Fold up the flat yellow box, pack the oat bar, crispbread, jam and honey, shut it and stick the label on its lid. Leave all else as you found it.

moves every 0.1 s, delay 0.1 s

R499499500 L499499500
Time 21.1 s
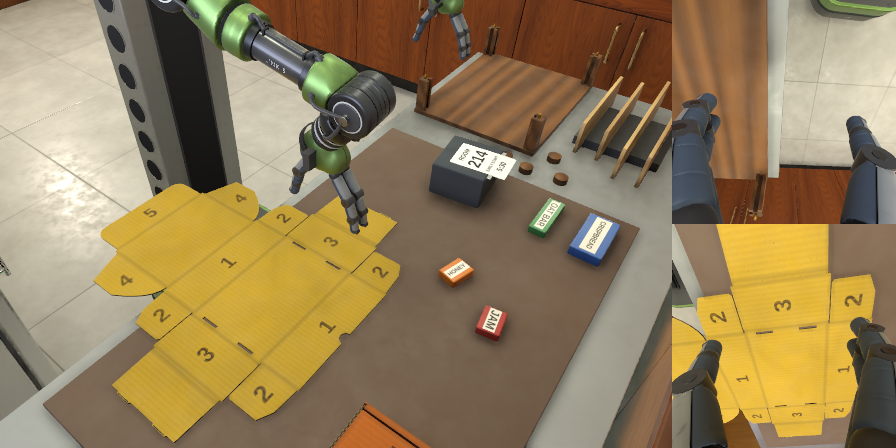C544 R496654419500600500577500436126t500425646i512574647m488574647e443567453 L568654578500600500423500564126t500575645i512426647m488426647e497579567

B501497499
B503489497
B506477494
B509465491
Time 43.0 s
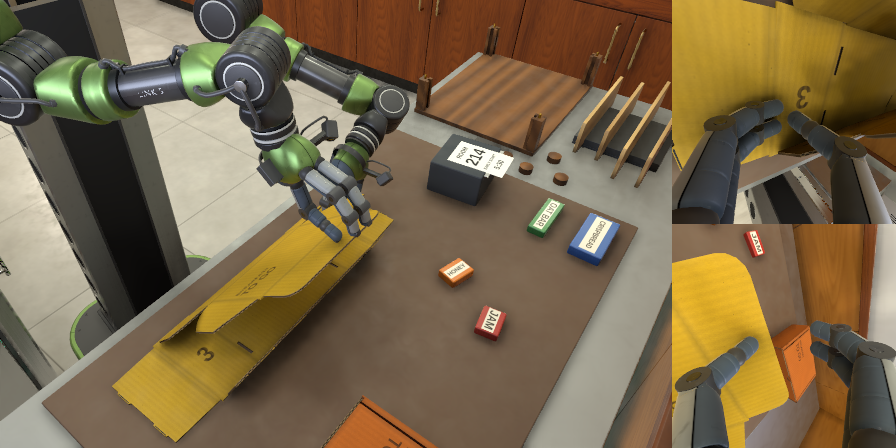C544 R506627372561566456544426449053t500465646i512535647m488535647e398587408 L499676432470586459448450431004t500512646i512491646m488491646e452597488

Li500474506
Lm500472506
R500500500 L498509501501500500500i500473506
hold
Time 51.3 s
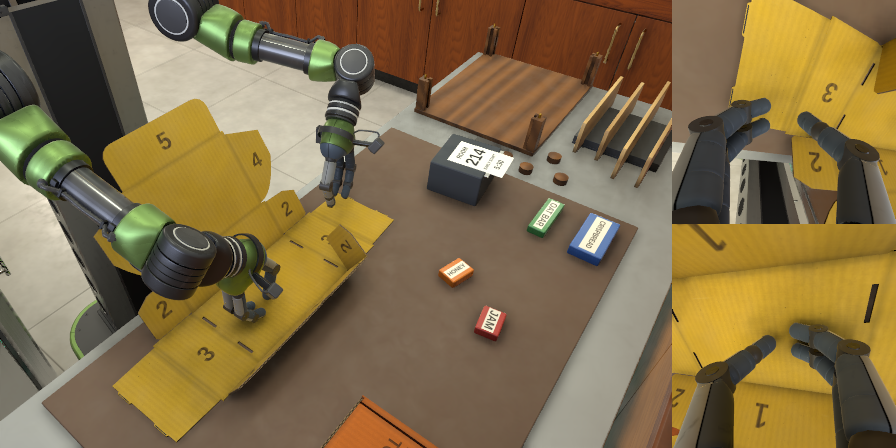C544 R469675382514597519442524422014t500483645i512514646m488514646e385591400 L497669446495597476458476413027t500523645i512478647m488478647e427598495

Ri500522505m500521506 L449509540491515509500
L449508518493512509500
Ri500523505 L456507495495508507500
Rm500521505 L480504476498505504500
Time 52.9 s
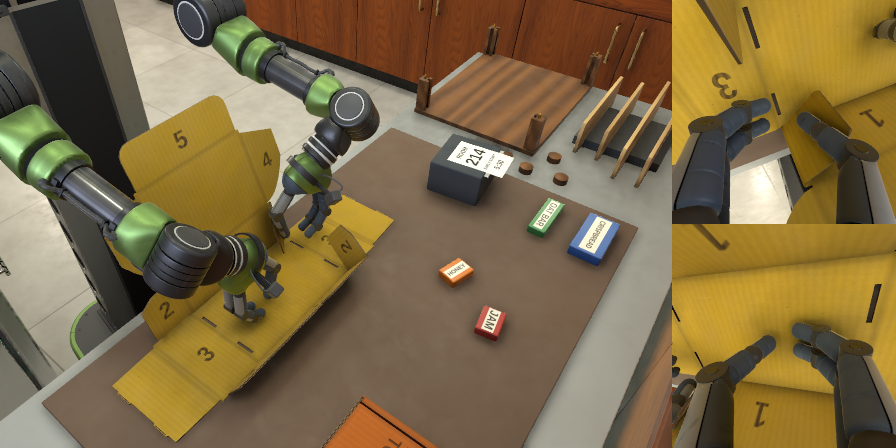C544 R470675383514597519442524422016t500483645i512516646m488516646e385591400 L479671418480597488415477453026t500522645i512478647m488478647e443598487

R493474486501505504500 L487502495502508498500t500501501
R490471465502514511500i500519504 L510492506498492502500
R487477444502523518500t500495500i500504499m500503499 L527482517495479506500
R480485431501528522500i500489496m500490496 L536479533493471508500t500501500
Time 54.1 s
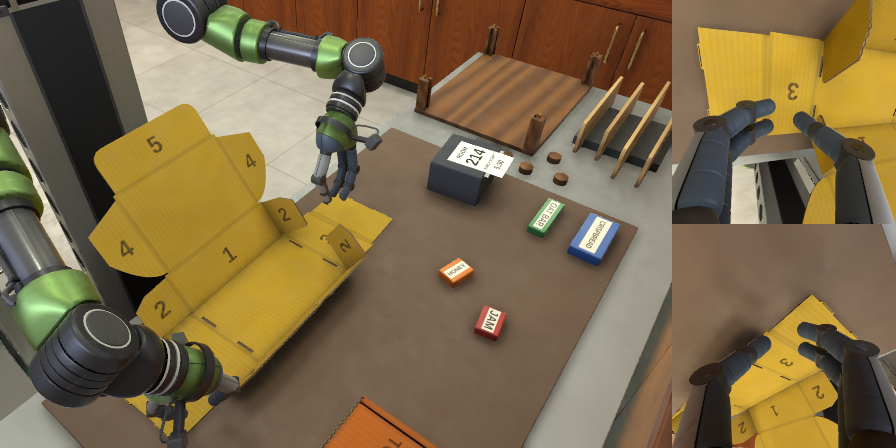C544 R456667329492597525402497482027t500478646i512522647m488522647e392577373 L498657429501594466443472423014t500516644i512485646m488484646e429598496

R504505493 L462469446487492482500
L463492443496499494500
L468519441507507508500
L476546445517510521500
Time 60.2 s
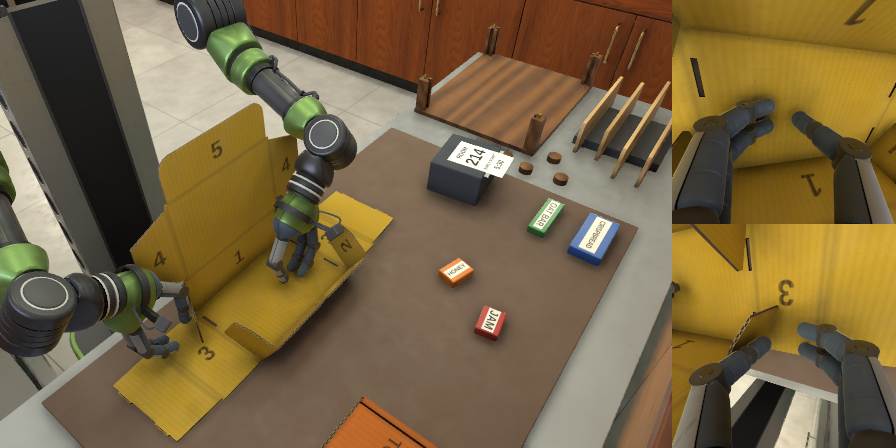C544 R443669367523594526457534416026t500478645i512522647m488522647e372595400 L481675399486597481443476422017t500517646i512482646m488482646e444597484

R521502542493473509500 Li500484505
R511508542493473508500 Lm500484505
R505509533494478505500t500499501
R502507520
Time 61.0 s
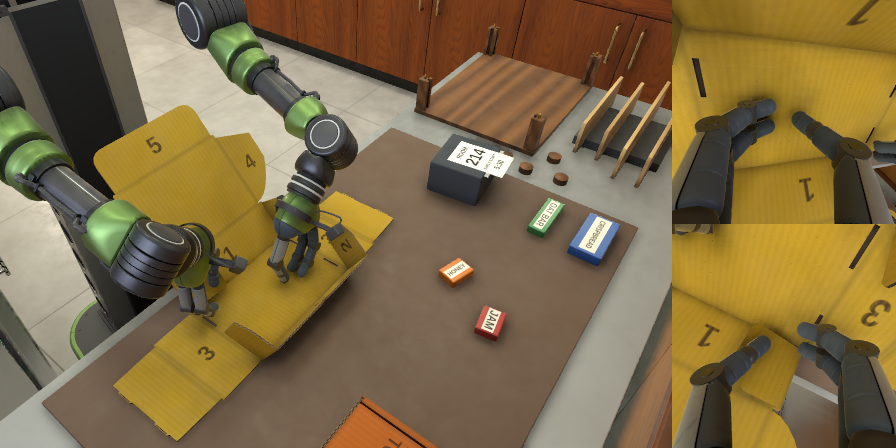C544 R449669380506597523480524405027t500478646i512522647m488522647e376594401 L481675399486597480443476422016t500517646i512484646m488484646e445597484

R469486453506528492500
R466493450503525495500
R471500446499520502500t500501500
R480505441496515509500t500500499 Li500484505m500484505
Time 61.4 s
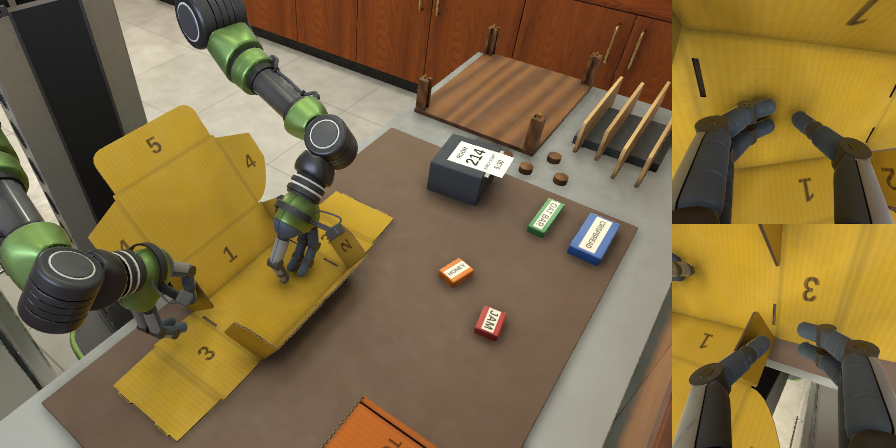C544 R439664364522594525454532417028t500477646i512522647m488522647e368596401 L481675399486597480443476422016t500517646i512484647m488483646e445597484

R488511436494509513500t500497500i500503500m500503500
R492517432491505513500t500497500
R495517444492502510500
R497511465
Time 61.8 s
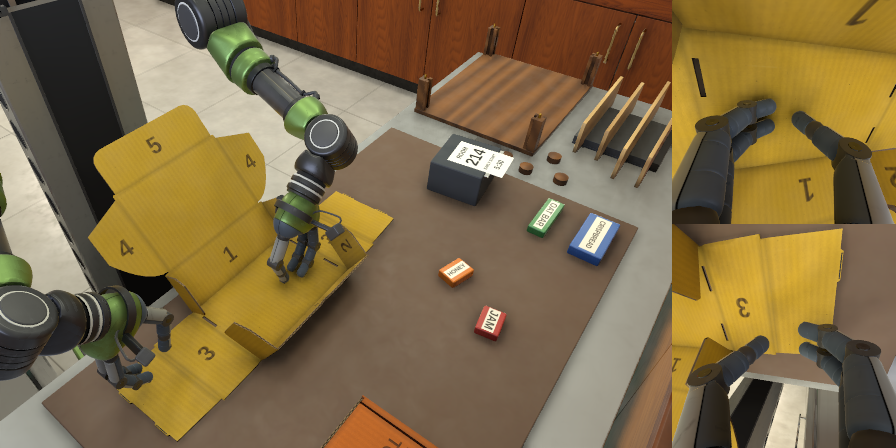C544 R434668343512598516442520421032t500475646i512524647m488524647e374591388 L481675399486597480443476422016t500517646i512484647m488484646e444597484

hold
hold
R501500500
R501500501499500500500 Lm500485506
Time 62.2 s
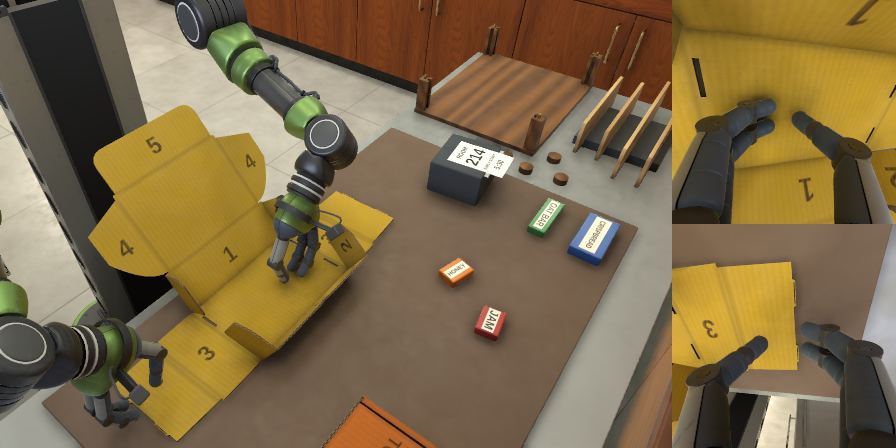C544 R433670337509599513441516421033t500475646i512525647m488525647e375589385 L481675399486597481443476422016t500517646i512484647m488484646e444597484

Li500484505
hold
hold
Lm500484505
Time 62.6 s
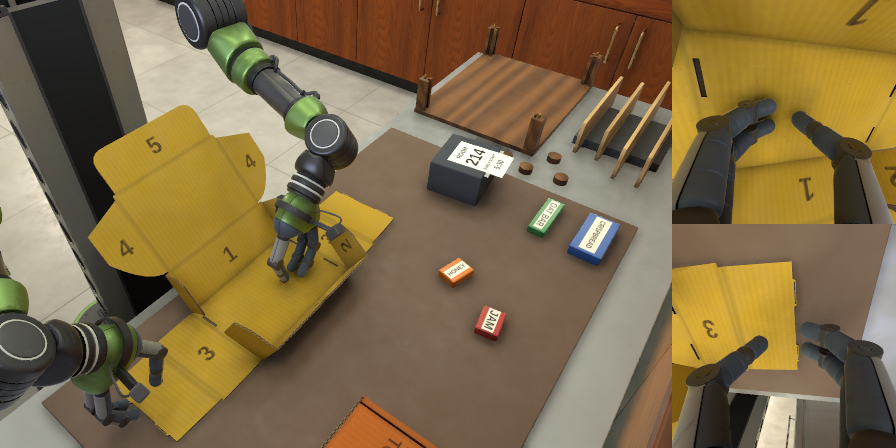C544 R433670337509599512441515420033t500475646i512525647m488525647e375590386 L481675399486597481443476422015t500517646i512484647m488484647e445597484

hold
R502501499
R502502499
Li500484504m500484504
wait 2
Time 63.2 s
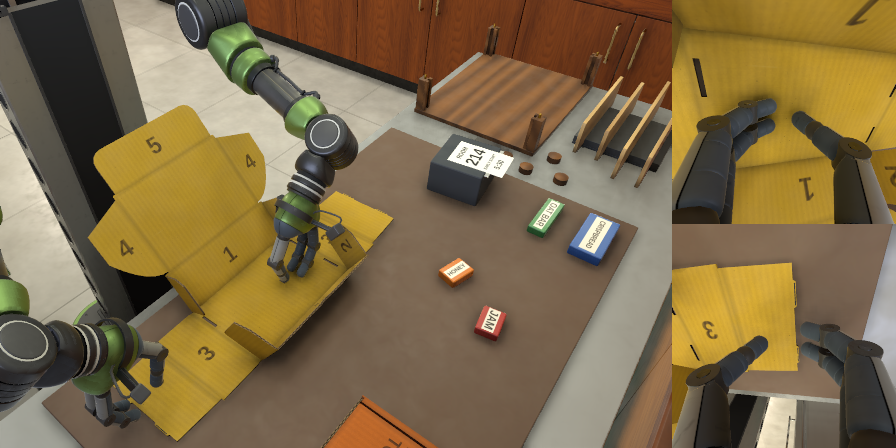C544 R434670337509599512441515420033t500475646i512525647m488525647e375589385 L481675399486597481443476422015t500517646i512484647m488484647e445597484

R501501500
R501506500
R502511501
R502516502
R503517503
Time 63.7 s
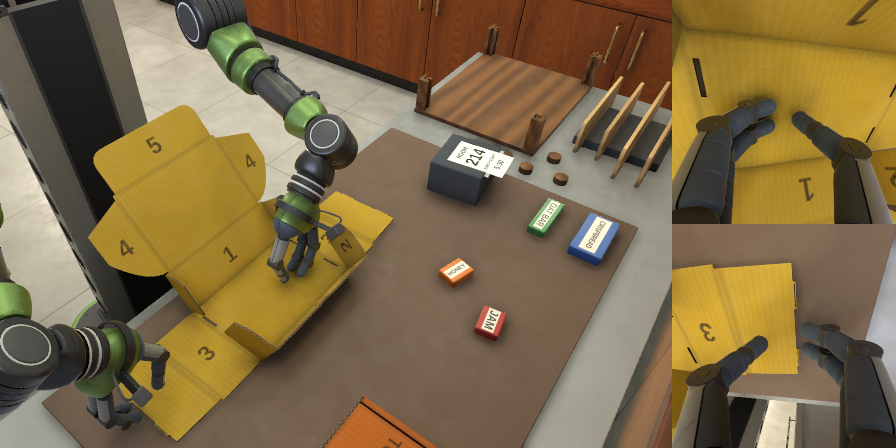C544 R434673337509599512441515420033t500475646i512525647m488525647e376589384 L481675399486597481443476422016t500517646i512484647m488484647e445597484

R507513508
R510507512
R510502512 Lm500485504
hold
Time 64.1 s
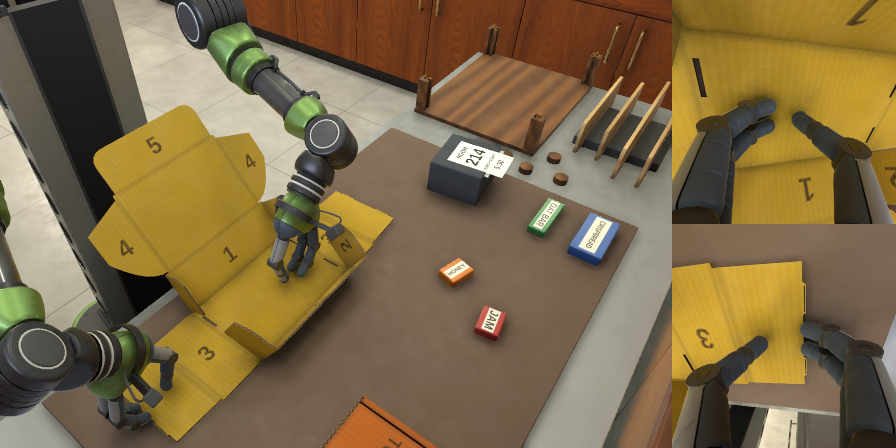C544 R436676340509599512441515420035t500475646i512527647m488527647e377589385 L481675399486597481443476422016t500517646i512484647m488484647e445597484

hold
Ri500496499m500496499 Li500485504
Ri500495499m500495499
Ri500494499m500494499
R502498503503500499500i500493499m500493499
R502490504504500498500m500492499 Li500485504
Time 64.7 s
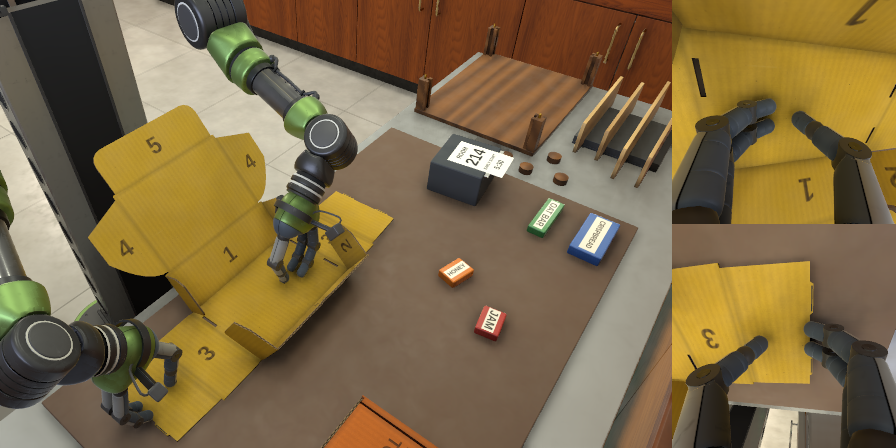C544 R436675340509599511441514420037t500475646i512528647m488528647e377589386 L481675399486597481443476422016t500517646i512484647m488483647e445597484

R503481505506500496500i500492498m500491498 Lm500486504
R504475506507500495500i500490498
R507472510508500493500i500489497m500488497 Li500486504
R509472514508500493500i500488497
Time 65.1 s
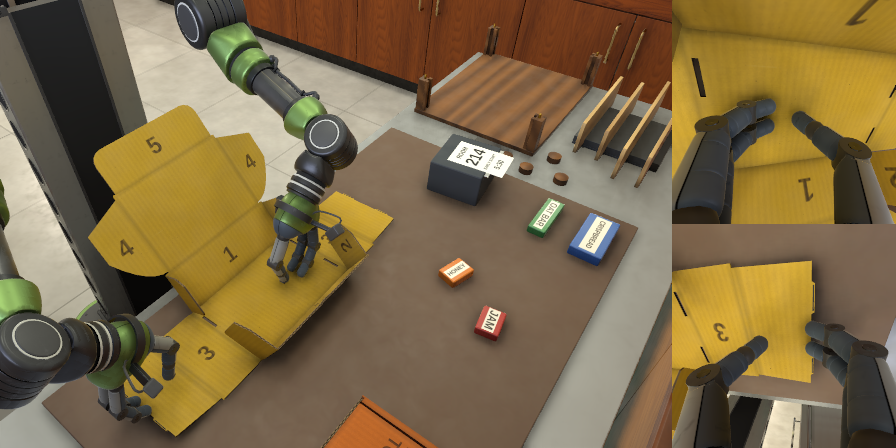C544 R437669341513598517442521421038t500475646i512529648m488530648e375590386 L481675399486597481443476422016t500517646i512483647m488483647e444597484

R513473518507500492500i500487497m500487497
R516475523506500492500i500486497m500486497 Lm500487504
R514477520505500493500t500490500i500496498m500496498
R508478511506500496500t500487500i500503498m500502499 Li500487504
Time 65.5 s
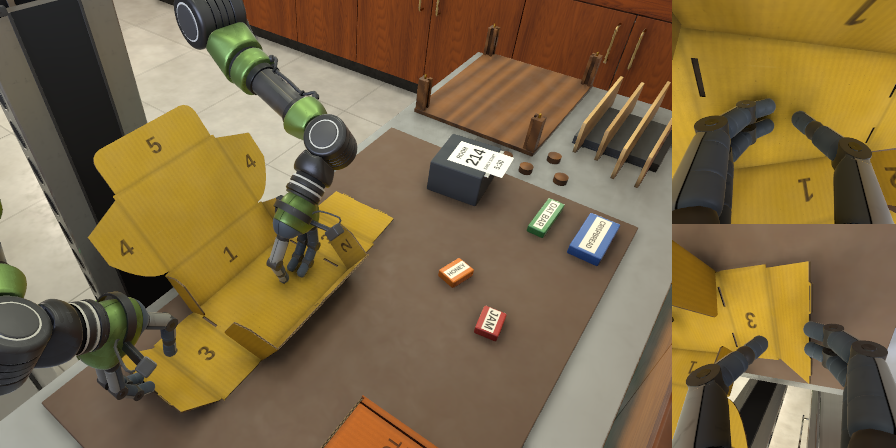C544 R440659346520595522443530423034t500474646i512525646m488525646e373592390 L481675399486597481443476422017t500517646i512483647m488483647e445597484

R496490494505499499500i500509499m500508500 Lm500488504
R485507476504499502500i500512501m500511501
R480531471501499503500i500509501m500509501
R482549475i500506501 Lm500486505
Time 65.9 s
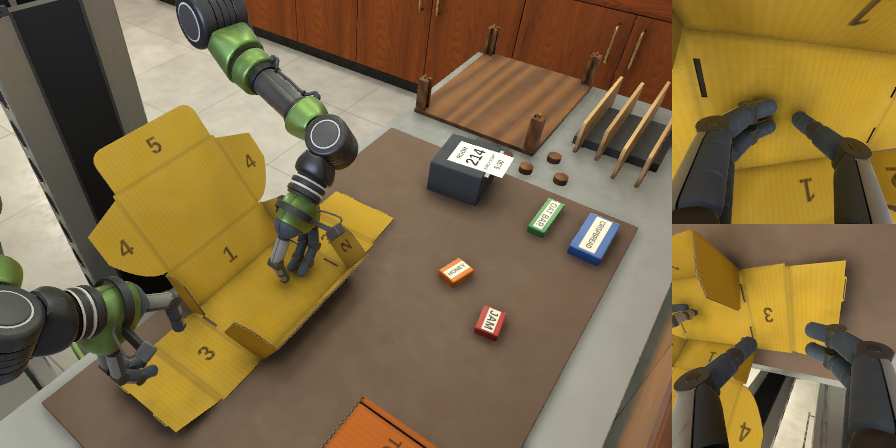C544 R439657344521594527445534424053t500462646i512532646m488532646e375590385 L481675399486597480443476422015t500517646i512485646m488485646e445597484

R489548485
R495532493499500501500 Lm500486505
hold
Rm500501500 Li500485505
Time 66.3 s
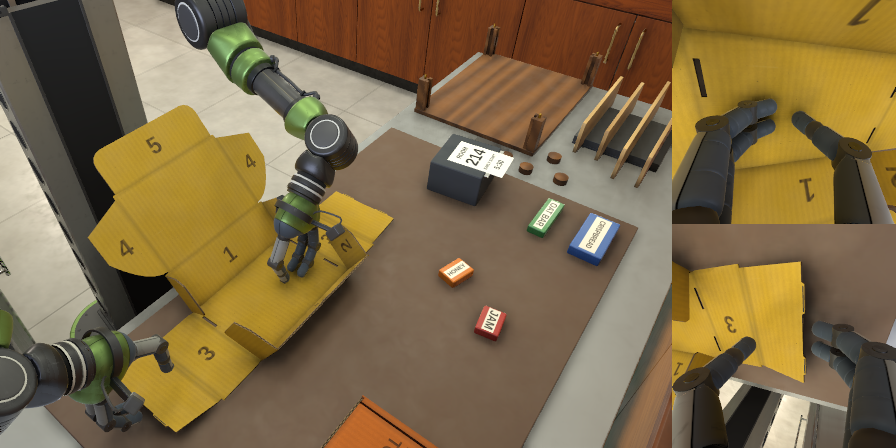C544 R435671338520594527444533424057t500462646i512536646m488536646e377586377 L481675399486597481443476422015t500517646i512484646m488484646e445597484

hold
Lm500485505
R502501502
R508504510502500499500
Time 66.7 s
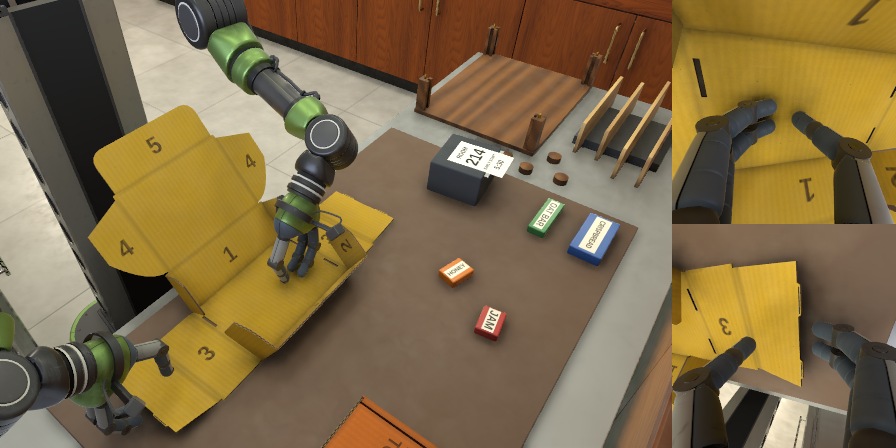C544 R435671338519595526444533424058t500462646i512536646m488537646e377586378 L481675399486597481443476422015t500517646i512484646m488484646e445597484

R515508520504500497500 Li500485505
R522507530504500497500
R525503534504500497500
R525499534503500498500
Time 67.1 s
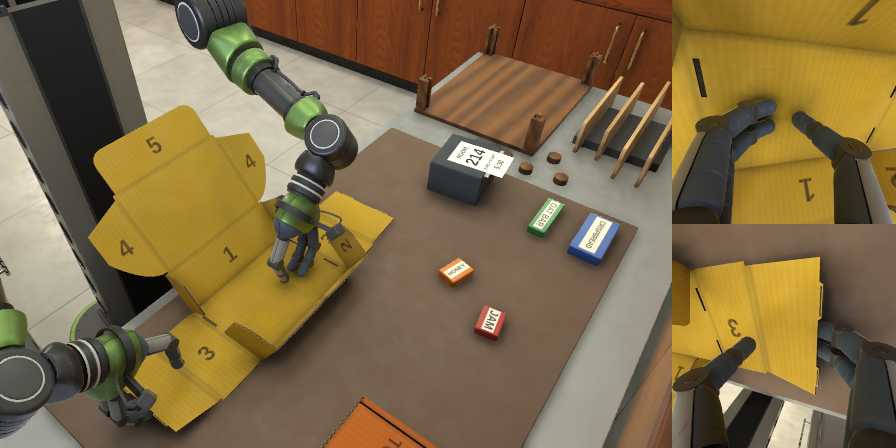C544 R440673345522593530445537425058t500462646i512537646m488537646e379587381 L481675399486597481443476422015t500517646i512484646m488484646e444597484

R523497531503500498500 Lm500485505
R520491525501500497500
R517485521500501497500i500500501
R514479516498502497500m500498501 Li500485505
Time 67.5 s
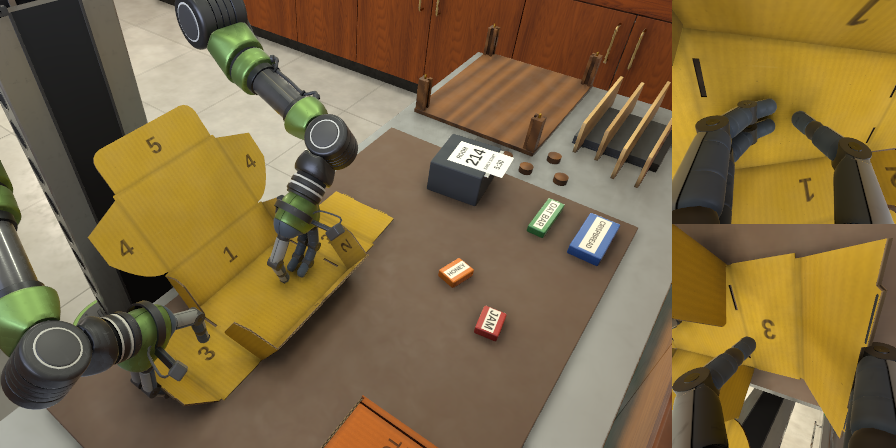C544 R447671354524592532446540426060t500462646i512539646m488539646e378590387 L481675399486597481443476422016t500517646i512484647m488484646e445597484

R513476514496503496500
R514474515494503496500i500495500m500495500
R516474518491503496500i500493500m500493500
R519475521490503496500m500493500
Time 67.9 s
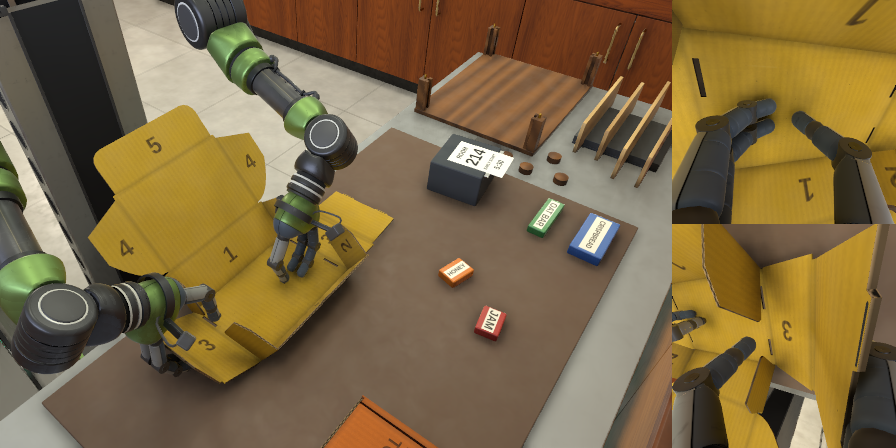C544 R451663359528592526445538426061t500462646i512540647m488540647e373594397 L481675399486597481443476422016t500517646i512484647m488484647e445597484

R520477522490504495500i500494499m500494500 Lm500486505
R521479524491504494500
R520480523493504493500m500496499
R515476516496503492500m500497499
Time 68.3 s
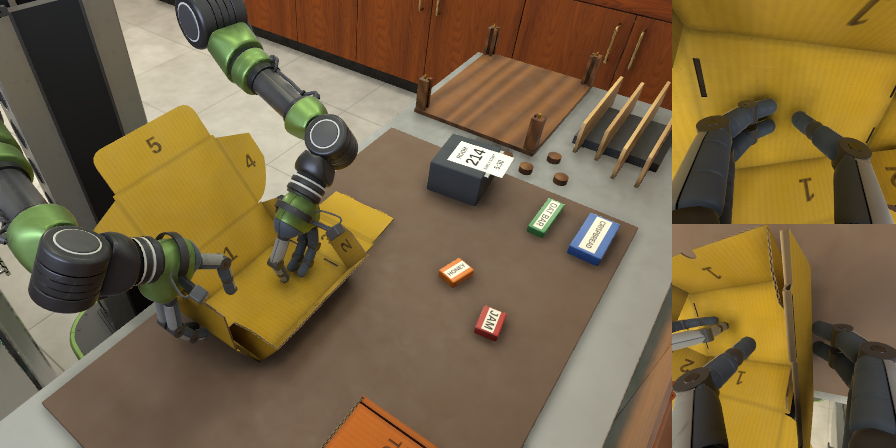C544 R457655366534593514444532424057t500462646i512535646m488536647e368596406 L481675399486597481443476422015t500517646i512484647m488484647e445597484

R507471506499502492500t500499500i500502500m500499499 Lm500485505
R491465493502501495500i500504501
R477465482504500498500 L499509501
R466470468504499500500t500499500i500503500m500501500 L499492501
